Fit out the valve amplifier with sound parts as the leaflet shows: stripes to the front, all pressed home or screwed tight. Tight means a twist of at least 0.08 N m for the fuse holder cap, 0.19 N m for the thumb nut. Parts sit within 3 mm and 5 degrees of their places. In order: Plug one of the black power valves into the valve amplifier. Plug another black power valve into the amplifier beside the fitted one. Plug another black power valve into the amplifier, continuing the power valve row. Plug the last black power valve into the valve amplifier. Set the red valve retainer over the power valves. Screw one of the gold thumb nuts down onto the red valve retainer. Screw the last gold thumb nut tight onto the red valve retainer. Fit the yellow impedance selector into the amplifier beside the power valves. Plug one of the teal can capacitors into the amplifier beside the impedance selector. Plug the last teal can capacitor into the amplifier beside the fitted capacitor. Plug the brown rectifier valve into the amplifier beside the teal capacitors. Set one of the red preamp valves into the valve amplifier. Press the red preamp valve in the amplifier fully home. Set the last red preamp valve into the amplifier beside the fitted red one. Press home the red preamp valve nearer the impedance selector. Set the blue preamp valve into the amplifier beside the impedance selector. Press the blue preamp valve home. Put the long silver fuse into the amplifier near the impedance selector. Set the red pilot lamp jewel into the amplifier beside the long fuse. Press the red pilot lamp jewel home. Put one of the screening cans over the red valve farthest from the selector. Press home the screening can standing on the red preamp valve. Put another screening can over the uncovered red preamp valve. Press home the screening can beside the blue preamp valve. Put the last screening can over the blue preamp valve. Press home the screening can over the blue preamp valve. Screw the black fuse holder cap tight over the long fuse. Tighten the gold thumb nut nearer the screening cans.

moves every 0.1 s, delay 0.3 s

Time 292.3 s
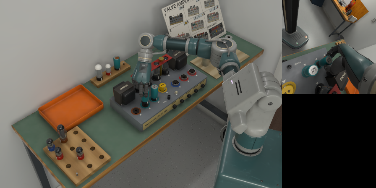C544 R503755517497600500480499402026t515526624i525568625m506566625r490543556l478542551e580699514

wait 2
R500500498500501499500
R499501499500503498500
R499502500499503498500
R500503500
R501503499500501499500
R501503499
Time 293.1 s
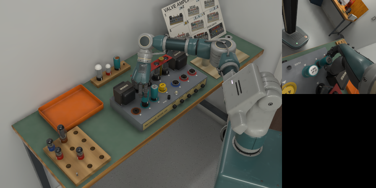C544 R502755517499600500478500402026t515526624i525568625m506566625r490543556l478542551e579699514

R501504499t505534487i496482494m499485494
R501504499
R501503498
hold
hold
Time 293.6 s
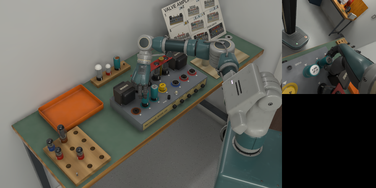C544 R502757518501600499477499403026t515526624i524568625m506566625r490543556l478542551e578700514

hold
R500499499500498501500
R500500499500496501500
R501501498500497500500
R501503498
R501507498e498499500
